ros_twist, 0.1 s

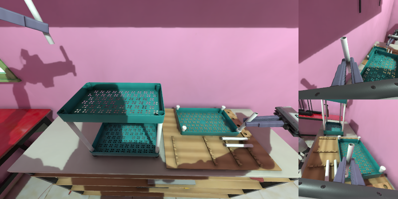R 461 -482 121, 26 87 -42, 96 -28 1, 13. L 521 319 495, 57 -71 -42, -78 -63 0, 13. Base. Head 0 40. Camera 154 1 518, 77 0 -64, 0 -100 0

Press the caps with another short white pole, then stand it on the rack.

right_twist: {linear: {x: 0.008, y: -0.002, z: 0.059}, angular: {x: 0.10, y: -0.10, z: -0.01}}
right_gripper: {position: 0.000}
left_twist: {linear: {x: 0.000, y: 0.000, z: 0.000}, angular: {x: 0.00, y: 0.00, z: 0.00}}
left_gripper: {position: 0.000}
cmd_vel: {linear: {x: 0.000, y: 0.000}, angular: {z: 0.00}}
head: {pan: 0.00, tilt: 0.00}
